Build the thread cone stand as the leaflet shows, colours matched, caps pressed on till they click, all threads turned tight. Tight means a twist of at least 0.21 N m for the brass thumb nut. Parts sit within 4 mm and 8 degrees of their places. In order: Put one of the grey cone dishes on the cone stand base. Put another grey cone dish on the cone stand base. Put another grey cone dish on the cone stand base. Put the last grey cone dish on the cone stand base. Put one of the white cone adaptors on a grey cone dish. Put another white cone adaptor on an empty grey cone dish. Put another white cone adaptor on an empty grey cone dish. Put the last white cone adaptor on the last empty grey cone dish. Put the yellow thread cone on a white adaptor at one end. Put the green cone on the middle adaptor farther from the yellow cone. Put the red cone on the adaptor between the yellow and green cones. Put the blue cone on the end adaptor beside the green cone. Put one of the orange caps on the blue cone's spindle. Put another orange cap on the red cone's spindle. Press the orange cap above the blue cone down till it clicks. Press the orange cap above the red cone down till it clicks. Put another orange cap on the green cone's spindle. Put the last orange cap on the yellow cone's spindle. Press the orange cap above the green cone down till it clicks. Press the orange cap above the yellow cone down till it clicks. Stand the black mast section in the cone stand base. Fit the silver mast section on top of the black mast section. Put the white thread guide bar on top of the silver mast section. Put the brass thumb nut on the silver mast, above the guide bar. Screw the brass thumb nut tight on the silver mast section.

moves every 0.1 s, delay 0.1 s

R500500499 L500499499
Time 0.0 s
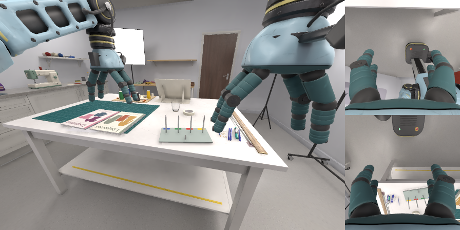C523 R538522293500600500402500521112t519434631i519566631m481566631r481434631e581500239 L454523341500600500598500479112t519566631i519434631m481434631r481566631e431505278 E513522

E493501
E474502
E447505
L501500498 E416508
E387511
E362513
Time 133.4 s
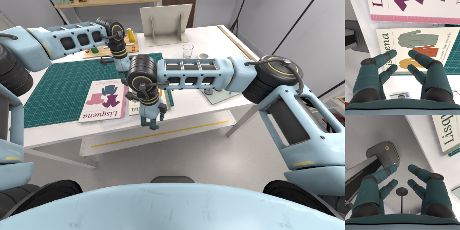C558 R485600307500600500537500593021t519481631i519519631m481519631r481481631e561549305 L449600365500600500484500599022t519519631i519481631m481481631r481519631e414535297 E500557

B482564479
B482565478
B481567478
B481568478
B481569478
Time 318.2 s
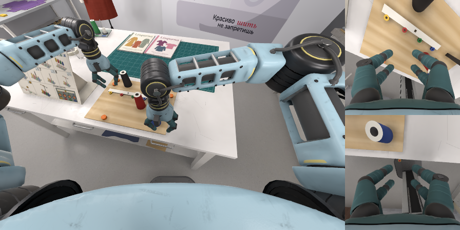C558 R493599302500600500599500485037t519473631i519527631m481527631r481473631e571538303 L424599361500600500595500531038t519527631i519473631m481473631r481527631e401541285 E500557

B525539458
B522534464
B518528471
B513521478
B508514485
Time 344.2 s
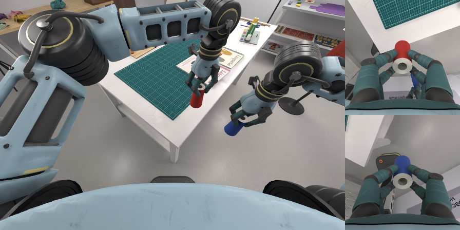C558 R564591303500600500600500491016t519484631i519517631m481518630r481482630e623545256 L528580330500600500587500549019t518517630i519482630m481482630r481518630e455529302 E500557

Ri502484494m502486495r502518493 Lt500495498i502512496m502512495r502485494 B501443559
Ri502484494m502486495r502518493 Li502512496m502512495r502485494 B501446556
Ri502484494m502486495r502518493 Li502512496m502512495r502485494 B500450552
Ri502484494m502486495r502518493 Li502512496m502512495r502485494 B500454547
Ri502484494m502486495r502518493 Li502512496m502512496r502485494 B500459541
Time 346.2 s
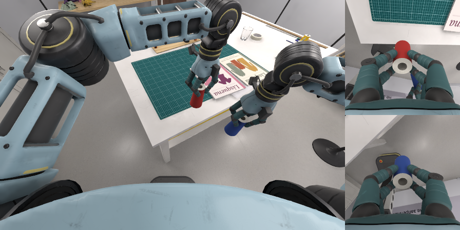C558 R564591303500600500600500491016t519484631i519517631m481518630r481482630e625545258 L528580330500600500587500549018t518517630i519482630m481482630r481518630e456529301 E500557

Ri502484494m502486495r502518493 Li502512495m502512495r502485494 B508472506
Ri502484494m502486495r502518493 Li502512495m502512495r502485494 B508469507
Ri502484494m502486495r502518493 Li502512495m502512495r502485494 B509466507
Ri502484494m502486495r502518493 Li502512496m502512495r502485494 B510464508
Ri502484493m502486495r502518493 Li502511496m502512495r502485494 B510462508
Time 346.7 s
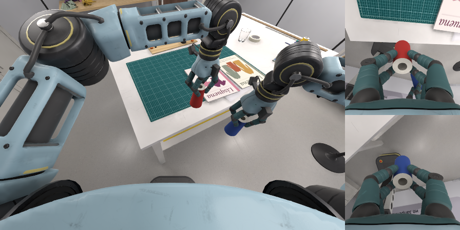C558 R564591303500600500600500491016t519484631i519517631m481518630r481482630e624545257 L528580330500600500587500549018t518517630i519482630m481482630r481518630e455529300 E500557

Ri502484493m502486495r502518493 Li502511496m502512495r502485494 B511459509
Ri502484494m502486495r502518493 Li502512496m502512496r502485494 B511456509
Ri502484494m502486495r502518493 Li502512496m502512496r502485494 B512454510
Ri502484494m502486495r502518493 Li502512496m502512496r502485494 B513453510
Ri502484494m502486495r502518493 Li502512496m502512495r502485494 B514451511
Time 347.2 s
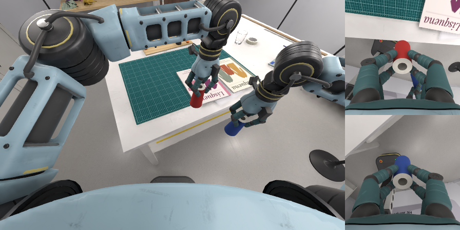C558 R564591303500600500600500491016t519484631i519517631m481518630r481482630e623545257 L528580330500600500587500549018t518517630i519482630m481482630r481518630e455529300 E500557

Ri502484494m502486495r502518493 Li502512496m502512495r502485494 B514448511
Ri502484494m502486495r502518493 Li502512496m502512495r502485494 B514446512
Ri502484494m502486495r502518493 Li502512496m502512496r502485494 B515445512
Ri502484493m502486495r502518492 Li502512496m502512496r502485494 B515443512
Ri502484493m502486495r502518492 Li502512496m502512496r502485494 B516442512
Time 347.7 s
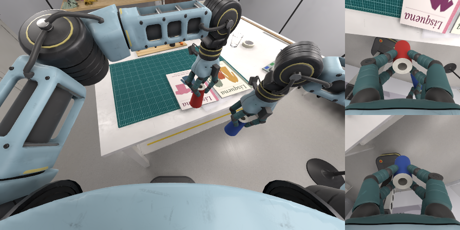C558 R564591303500600500600500491016t519484631i519517631m481518630r481482630e623545257 L528580330500600500587500549018t518517630i519482630m481482630r481518630e454529300 E500557

Ri502484494m502486495r502518493 Li502512496m502512496r502485494 B516440513
Ri502484494m502486495r502518493 Li502512496m502512495r502485494 B517439513
Ri502484494m502486495r502518493 Li502512496m502512495r502485494 B517438514
Ri502484494m502486495r502518493 Li502512496m502512495r502485494 B517437514
Ri502484494m502486495r502518493 Li502512496m502512496r502485494 B517435514
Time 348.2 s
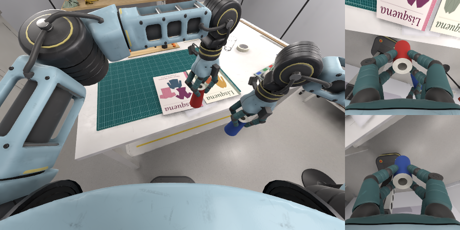C558 R564591303500600500600500491016t519484631i519517631m481518630r481482630e626545258 L528580330500600500587500549018t518517630i519482630m481482629r481518630e457529301 E500557

Ri502484493m502486495r502518493 Li502512496m502512496r502485494 B518434514
Ri502484493m502486495r502518493 Li502512496m502512496r502485494 B518434514
Ri502484493m502486495r502518493 Li502512496m502512496r502485494 B518434514
Ri502484494m502486495r502518493 Li502512496m502512496r502485494 B518433514
Ri502484494m502486495r502518493 Li502512496m502512495r502485494 B518433515
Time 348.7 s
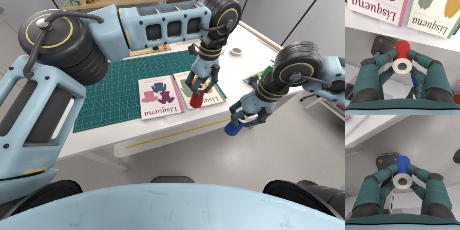C558 R564591303500600500600500491016t519484631i519517631m481518630r481482630e622545257 L528580330500600500587500549018t518517630i519482630m481482630r481518630e453529300 E500557

Ri502484494m502486495r502518493 Li502512496m502512495r502485494 B518433515
Ri502484494m502486495r502518493 Li502512496m502512495r502485494 B519433514
Ri502484494m502486495r502518493 Li502512496m502512496r502485494 B519432514
Ri502484493m502486495r502518492 Li502512496m502512496r502485494 B518432515
Ri502484493m502486495r502518493 Li502512496m502512496r502485494 B518433515
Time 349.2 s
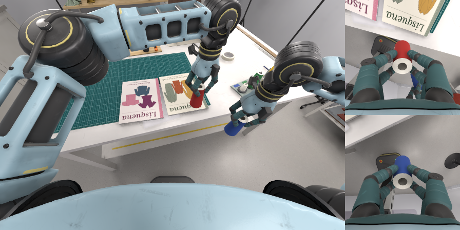C558 R564591303500600500600500491016t519484631i519517631m481518630r481482630e626545258 L528580330500600500587500549018t518517630i519482630m481482630r481518630e457529301 E500557

Ri502484493m502486495r502518493 Li502512496m502512496r502485494 B518434514
Ri502484494m502486495r502518493 Li502512496m502512495r502485494 B518434514
Ri502484494m502486495r502518493 Li503512496m502512495r502485494 B518435514
Ri502484494m502486495r502518493 Li503512496m502512495r502485494 B518436514
Ri502484494m502486495r502518493 Li503512496m502512496r502485494 B517437514
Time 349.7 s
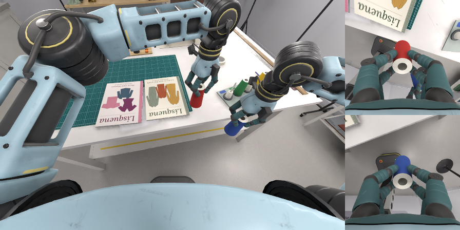C558 R564591303500600500600500491016t519484631i519517631m481518630r481482630e622545257 L528580330500600500587500549018t518517630i519482630m481482630r481518630e453529300 E500557

Ri502484493m502486495r502518493 Li503512496m502512496r502485494 B517437513
Ri502484493m502486495r502518493 Li503512496m502512496r502485494 B517438513
Ri502484493m502486495r502518493 Li503512496m502512495r502485494 B516440513
Ri502484494m502486495r502518493 Li503512496m502512495r502485494 B515442513
Ri502484494m502486495r502518493 Li503512496m502512495r502485494 B515443512
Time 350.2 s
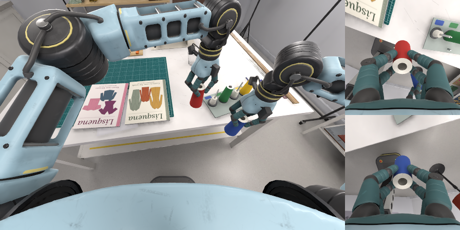C558 R564591303500600500600500491016t519484631i519517631m481518630r481482630e625545258 L527580330500600500587500549018t518517630i519482630m481482630r481518630e456529301 E500557

Ri502484494m502486495r502518493 Li503512496m502512496r502485494 B515445512
Ri502484494m502486495r502518493 Li503512496m502512496r502485494 B515447512
Ri502484493m502486495r502518493 Li503512496m502512496r502485494 B514448511
Ri502484493m502486495r502518493 Li503512496m502512495r502485494 B513450510
Ri502484493m502486495r502518493 Li503512496m502512495r502485494 B513452510
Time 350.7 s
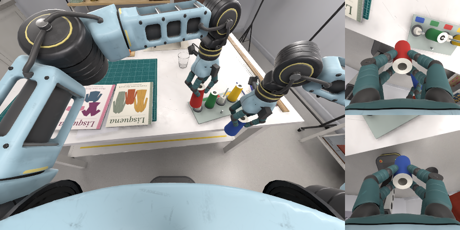C558 R564591303500600500600500491016t519484631i519517631m481518630r481482630e623545257 L528580330500600500587500549018t518517630i519482630m481482630r481518630e454529300 E500557

Ri502484494m502486495r502518493 Li503512496m502512495r502485494 B512455510
Ri502484494m502486495r502518493 Li503512496m503512496r502485494 B512457510
Ri502484494m502486495r502518493 Li503512496m503512496r503485494 B511459509
Ri502484493m502486495r502518493 Li503512496m503512496r503485494 B510461508
Ri502484493m502486495r502518493 Li503512496m503512495r503485494 B509463508
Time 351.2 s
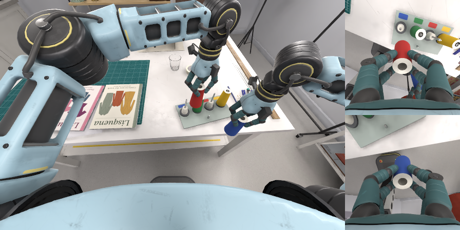C558 R564591303500600500600500491016t519484631i519517631m481518630r481482630e623545258 L527580330500600500587500549018t518517630i519482630m481482630r481518630e454529300 E500557

Ri502484493m502486495r502518493 Li503512496m503512495r503485494 B509466507
Ri502484494m502486495r502518493 Li503512496m503512495r503485494 B509469507
Ri502484494m502486495r502518493 Li503512496m503512496r503485494 B508472506
Ri502484494m502486495r502518493 Li503512496m503512496r503485494 B507474506
Ri502484493m502486495r502518493 Li503512496m503512496r503485494 B506477505
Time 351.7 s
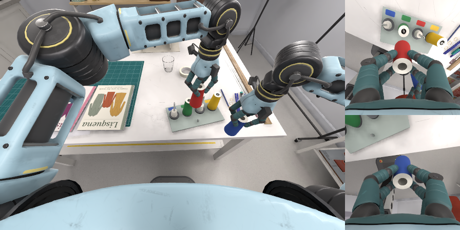C558 R564591303500600500600500491016t519484631i519517631m481518630r481482630e624545258 L527580330500600500587500549018t518517630i519482630m481482630r481518630e455529300 E500557

Ri502484493m502486495r502518493 Li503512496m503512495r503485494 B505480504
Ri502484493m502486495r502518493 Li503512496m503512495r503485494 B504483503
Ri502484494m502486495r502518493 Li503512496m503512495r503485494 B504485503
Ri502484494m502486495r502518493 Li503512496m503512496r503485494 B503488503
Ri502484494m502486495r502518493 Li503512496m503512496r503485494 B502491502
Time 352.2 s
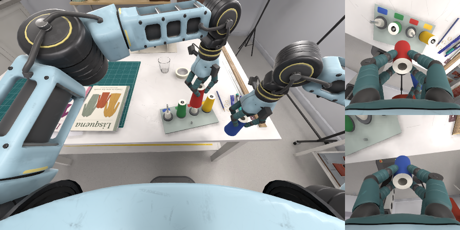C558 R564591303500600500600500491016t519484631i519517631m481518630r481482630e625545258 L527580330500600500587500549018t518517630i519482630m481482629r481518630e455529301 E500557

Ri502484493m502486495r502518493 Li503512496m503512496r503485494 B501495501
Ri502484493m502486495r502518493 Li503512496m503512495r503485494
Ri502484493m502486495r502518493 Li503512496m503512495r503485494
Ri502484494m502486495r502518493 Li503512496m503512495r503485494
Ri502484494m502486495r502518493 Li503512496m503512496r503485494
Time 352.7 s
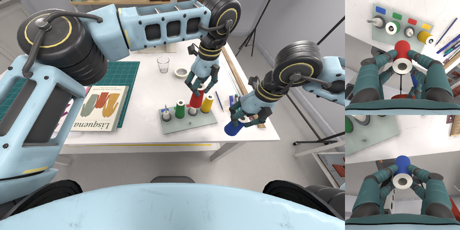C558 R564591303500600500600500491016t519484631i519517631m481518630r481482630e626545259 L527580330500600500587500549018t518517630i519482630m481482629r481518630e456529301 E500557

Ri502484494m502486495r502518493 Li503512496m503512496r503485494
Ri502484493m502486495r502518493 Li503512496m503512496r503485494
Ri502484493m502485495r502518493 Li503512496m503512495r503485494
Ri502484493m502485495r502518493 Li503512496m503512495r503485494
Ri502484494m502486495r502518493 Li503512496m503512495r503485494
